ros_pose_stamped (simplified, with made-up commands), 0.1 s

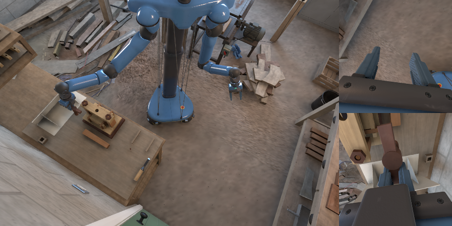R 420 -788 1181, 8 -16 -98, 84 -51 16, 17. L 419 422 1117, 49 23 -84, -16 -92 -35, 60. Base. Camera 1055 -238 2443, -39 9 -92, 11 99 5
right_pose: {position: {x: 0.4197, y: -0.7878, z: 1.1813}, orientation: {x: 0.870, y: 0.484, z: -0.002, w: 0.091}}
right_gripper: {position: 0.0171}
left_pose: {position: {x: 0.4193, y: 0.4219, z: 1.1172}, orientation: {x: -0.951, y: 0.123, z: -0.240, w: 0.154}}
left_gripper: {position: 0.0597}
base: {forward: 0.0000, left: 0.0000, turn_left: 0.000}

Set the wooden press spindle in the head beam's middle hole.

right_pose: {position: {x: 0.4198, y: -0.7894, z: 1.1803}, orientation: {x: 0.870, y: 0.484, z: -0.001, w: 0.090}}
right_gripper: {position: 0.0002}
left_pose: {position: {x: 0.4193, y: 0.4203, z: 1.1179}, orientation: {x: -0.951, y: 0.123, z: -0.240, w: 0.155}}
base: {forward: 0.0094, left: 0.0459, turn_left: -0.022}
